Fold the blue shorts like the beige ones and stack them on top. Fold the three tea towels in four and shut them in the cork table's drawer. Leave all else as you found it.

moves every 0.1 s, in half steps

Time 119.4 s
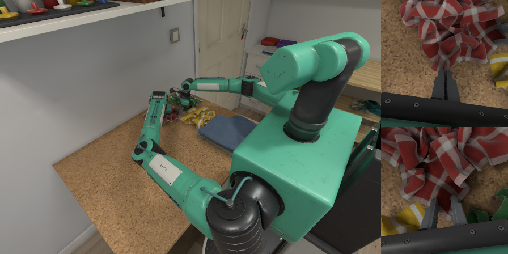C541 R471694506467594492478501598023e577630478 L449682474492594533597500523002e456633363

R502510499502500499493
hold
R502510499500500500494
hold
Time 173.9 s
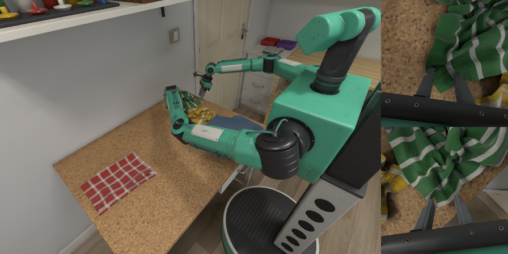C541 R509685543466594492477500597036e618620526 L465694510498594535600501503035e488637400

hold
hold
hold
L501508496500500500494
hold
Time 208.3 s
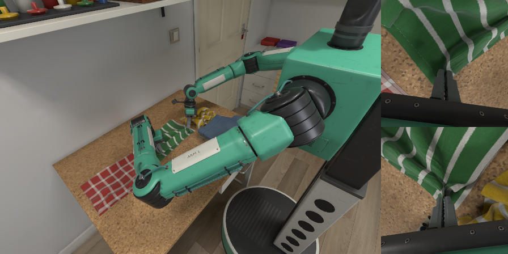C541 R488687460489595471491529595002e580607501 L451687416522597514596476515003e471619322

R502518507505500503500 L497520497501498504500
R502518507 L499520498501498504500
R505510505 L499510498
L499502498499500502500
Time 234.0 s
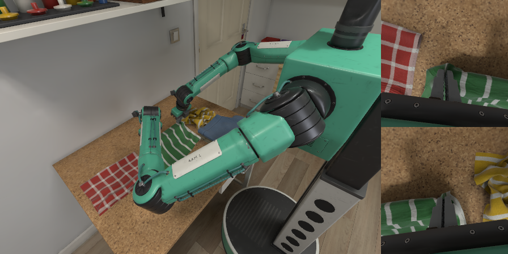C541 R473674459476595521567501575002e564590492 L439674422477595522567499575004e471619319

R466534541504500501500 L460532533501500504500
R466534541504500501500 L458532532
R465534540503500503500 L458532532501498504500
R465532540 L460530533
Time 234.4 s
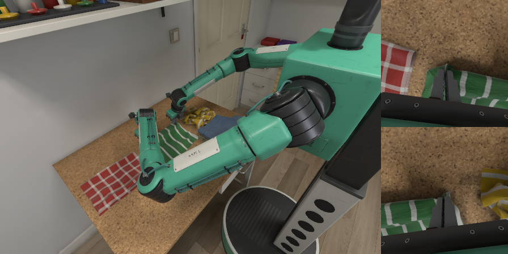C541 R464682467475594522566501575002e561596487 L430682430475594523566500575004e472623328

R465530540 L460530533
R466532541e476524450 L460528533
R465530540 L461530531499500502500
R468526537 L463526530
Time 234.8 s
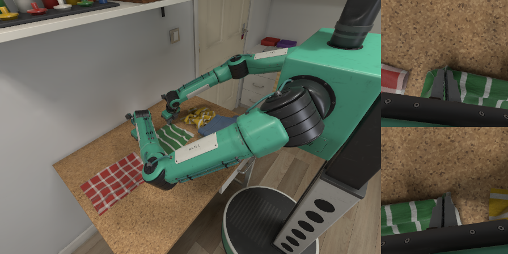C541 R456689475475594521566501575002e557601477 L422689437475594523566500575004e473624339

R483516525 L477514517
L491502504499500502495
hold
hold
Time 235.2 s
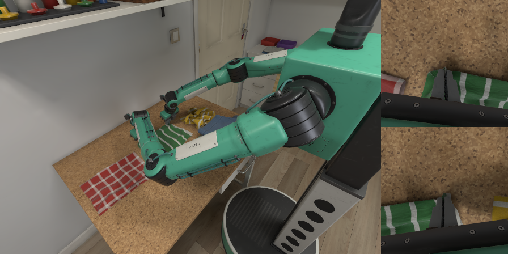C541 R454690476474594522566501575002e555603473 L420690439475594523567500574003e473625343

hold
hold
R505498503
hold
hold
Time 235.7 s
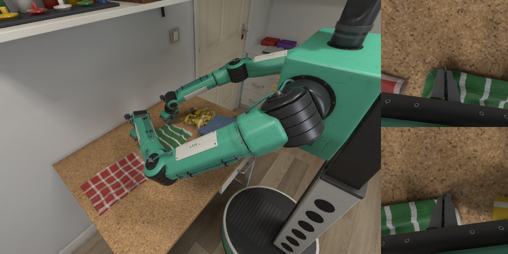C541 R454690476474594522566501575002e555603472 L420690439475594523567500574003e473625343

R502476507 L496476499
R499456510 L493456502
R499444512 L491444504e484474506
R499444512 L491442504
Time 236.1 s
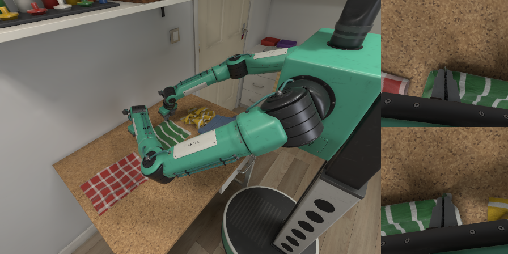C541 R453683477474594522566501575002e555600475 L419684440475594523567500574002e471622343

R496442514 L490440506
R497440512502500501500 L490438506
R496434514504500501500e496464509 L488434505501500502500
R494428515504502501500e495460505 L488428507
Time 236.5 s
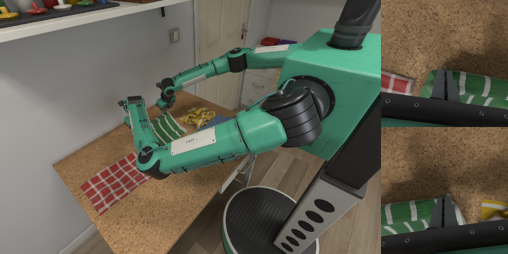C541 R451671479474594523566501575002e555593479 L417671442474594524567500574002e469617344

R494422515503502503500e496460509 L488420507501500504500
R494418515503500503500e497460510 L485416509503498505500
R492416516505500503500e493460502 L487416509503498505500
R492416516e496460499 L487416509503500505500
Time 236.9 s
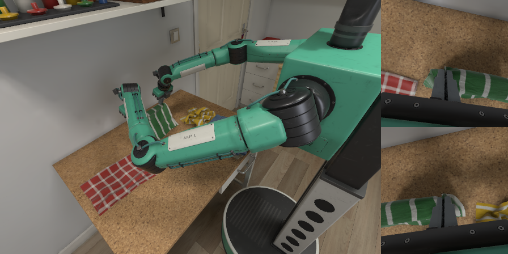C541 R448653482471592525566500575002e555583481 L414653445472592526567500575002e466611345

R492422516503502503500e491462496 L485420509503500505500
R491430518505500503500e491468494 L485430509501500504500
R491442518505500503500e494478492 L485442510501500504500
R492458516505500503500 L487456511503500505500
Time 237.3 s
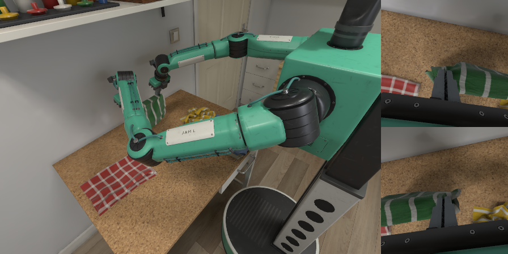C541 R445640485469591527566500575002e555576482 L411640447470591528567500574002e464605348

R489470518507502506500 L485468510506498508500
R490480516508502508500 L483478510508498510500
R502506507508500508500 L494504500508498510500
R515528498508500508500 L506528491506500510500
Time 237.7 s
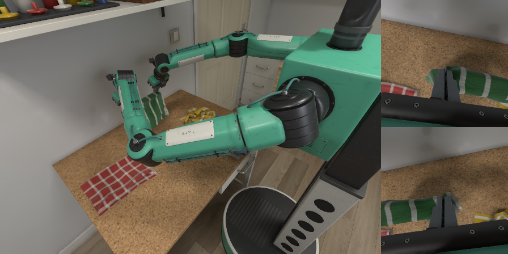C541 R443639486463588532566501575002e555575482 L409639449464587533567499575002e464606347

R523548490509500506500 L515546483506500510500
R529556485507502506500 L521554476506498510500
R532552481507502506500e508520510 L524552471506498508500
R537546479507500506500 L527546470506498508500
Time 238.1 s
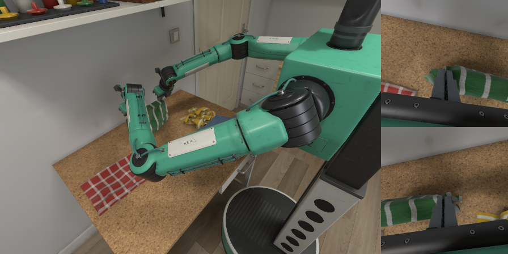C541 R447650482459584536566500575002e557579486 L413650445460584537567499574002e466613339

R540542475507500506500 L531540467504498507500
R545542472507502506500 L534540464504500509500
R545540471507502506500 L537538460506500510500
R548538467507500506500e508514508 L538538456506498508500e514518446
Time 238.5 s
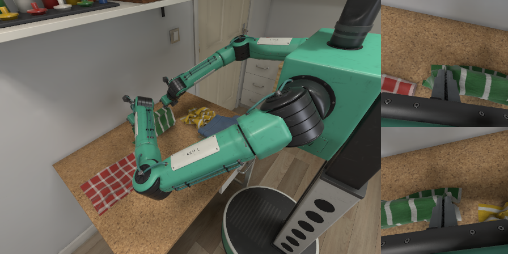C541 R455659475455580539566501575002e561582490 L422659438455579541567500574002e469618327

R550538466509500506500e507512506 L538536456504498507500e514514448
R550536468509502506500 L540534457504498509500e518514449
R550536468507502506500 L540534457506498510500
R550534468507502506500 L538534458506498510500
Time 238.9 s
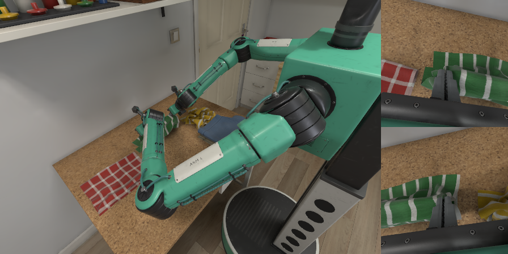C541 R463666468451576543566501575002e562585491 L430666431452576544567500574002e473621316

R550536468507502504500 L538534458504498507500
R547534471507502504500 L536532458502498507500
R547532471505502503500e500520494 L535530460502498507500
R547532469505502503500e498520491 L536530458504498507500
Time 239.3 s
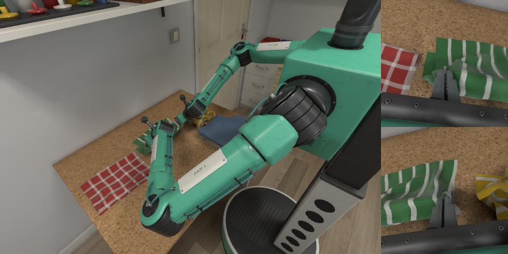C541 R472673460448572545566501575002e563590491 L438673423449572547567499574002e478624306

R547530469507502504500e500524492 L536530458504498507500
R547530469507502504500e499528489 L536530458502498509500
R547530471507502504500e499530487 L535528460502498509500
R545532472507502504500e501530488 L534528459502498507500
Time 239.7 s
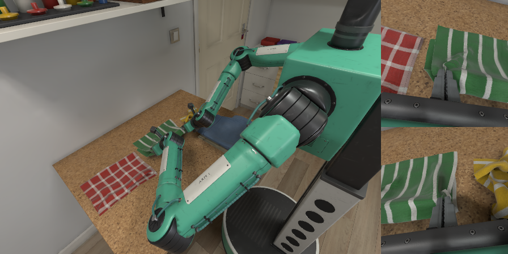C541 R482680451444568548566501575002e563595489 L448681415446568550567499574003e483627298

R544532474505502503500e498528485 L533530461502498507500
R544530474506502502500e498526485 L531530463502498507500
R544530474506502502500e500530484 L531530463
R539530477e500528484 L528526464501498504500
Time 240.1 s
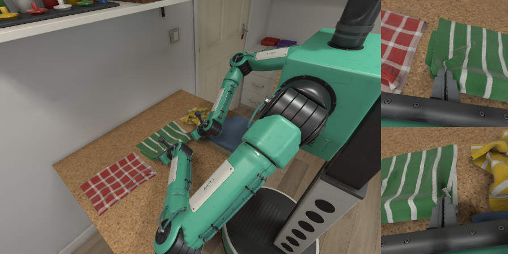C541 R488686445443565550566501575002e563601486 L455687409444565551567499574003e488628291

R528520489504502501500 L517516475501498504500
R515506500
hold
R506500508501502498500
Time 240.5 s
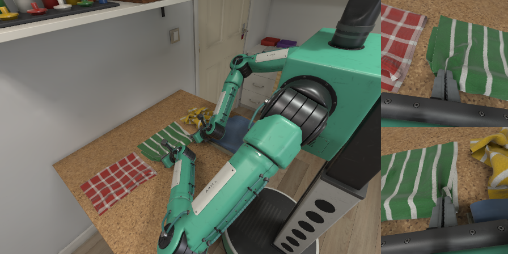C541 R491689443442564550566501575002e563603484 L457689406444564552567499574003e490628289

hold
R509500506
R509500506502502499512 L495500495498498501511
hold
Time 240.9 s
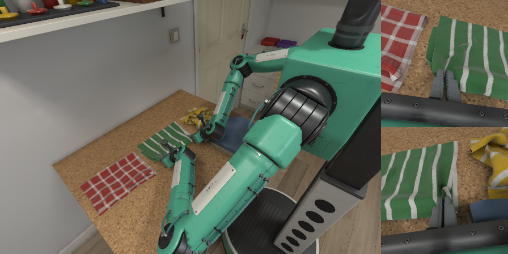C541 R491689443442564550566500575012e563604484 L457689406444564552567499574013e490628289

hold
L501498498
R502498499500500500514 L502496499499498502514
R502498499
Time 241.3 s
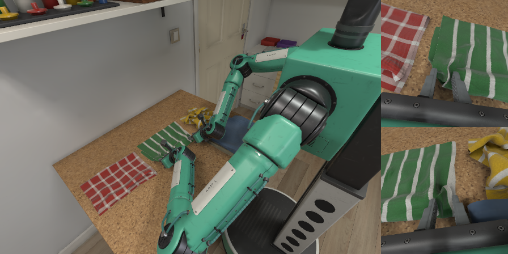C541 R491689444443564551566500575028e563603484 L456689406442564551566500575028e490629289

L502498501
hold
R504492499498500499500 L504492499499500498500
R508476494495500495500 L510476494495500495500
R511458490492500492504 L513458491492500492504
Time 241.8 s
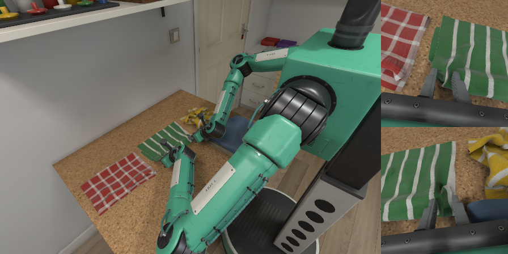C541 R492687443444566550566500575028e563602486 L457687405444566550566500575028e490627288

R512444487490500489500e497460518 L515444490490502491500
R511440489490504489500e496458515 L515440491490498489500
R507448496488514491500 L505448495493488486500
R503458503485522494500 L500458500494482484500
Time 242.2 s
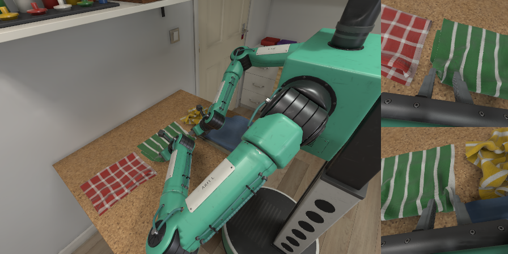C541 R494676441451574546570501572032e563595489 L459676403448573544564499577032e485621288

R497462510485524494500 L495462503494478484500
R496464515485526494500 L490462508494478484503e481500534
R493464519485526494500 L486464513496478484500e479502540
R490466522485526494503 L482464514494478484500
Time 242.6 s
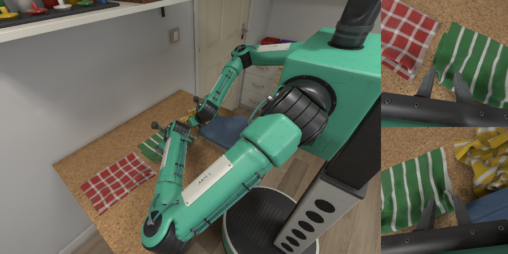C541 R493669443462580546580504559032e564593491 L457669404451580534552496585035e481621295

R485466527485524494500 L476466519494478484500
R481468532485524494500 L471466523494478484500
R478470538485526494500e501490504 L470468527494478484500
R475470541485526494500e501488504 L465468530496478484500
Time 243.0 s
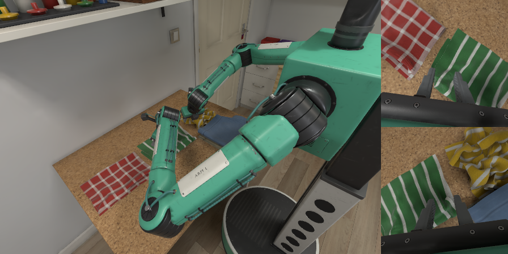C541 R489662450475587542590506543035e565592493 L450662408456587522536495593035e477623306

R470472544485524494500e499490502 L460472535496478484500
R466474549485524494500e495494497 L452474539494478484500
R463478554485524494500e493496494 L449476543493478486500
R459480560485526494500e490496489 L445478545493478486500
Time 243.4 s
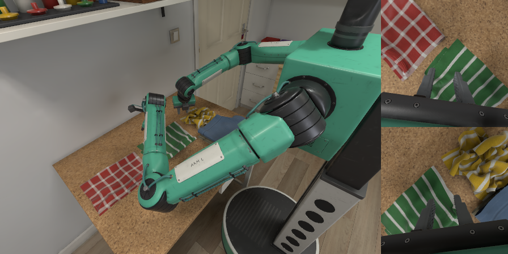C541 R480656461488593534597504522035e565590493 L439657417465593510517496598035e473624322

R456482565485526494500e486498482 L441482551494480484500
R453484570485524496503e476500473 L436484555496480484503
R447490575485524496500e469496461 L431488558496478484500
R453492568487522494500 L438490554495480488500
